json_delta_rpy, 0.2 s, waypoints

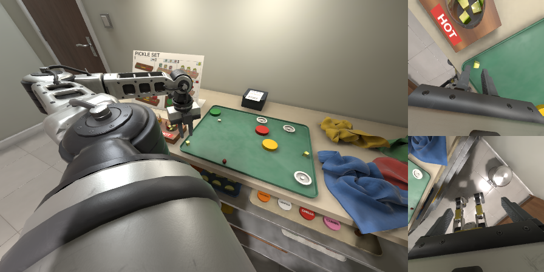R 372 -156 315, 0 0 -100, 0 -100 0, 110. L 216 494 65, 0 0 -100, 100 -8 0, 25. Base. Head 63 42. Camera 79 74 439, 34 66 -67, 89 -46 0

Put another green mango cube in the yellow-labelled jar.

{"right": {"position": {"x": 0.2, "y": 0.5, "z": 0.1}}, "left": {"position": {"x": 2.6, "y": -10.1, "z": -12.0}, "rotation": {"roll": 0.0, "pitch": 0.0, "yaw": 6.0}}, "base": {"forward": -0.2, "left": 0.1, "turn_left": 0.0}, "head": {"pan": -1.0, "tilt": -0.1}}
